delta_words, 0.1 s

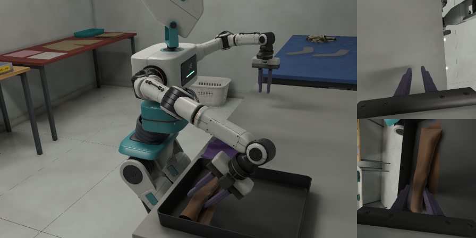R 33 625 893, -62 73 28, 67 68 -30, 44. L 413 574 1743, 0 100 0, -90 0 43, 30. Base. Camera 661, -2 38 93, 100 4 0

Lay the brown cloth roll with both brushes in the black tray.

R right 4 near 2 tipaway 0 open 1 L right 0 tipaway 0 B500500500
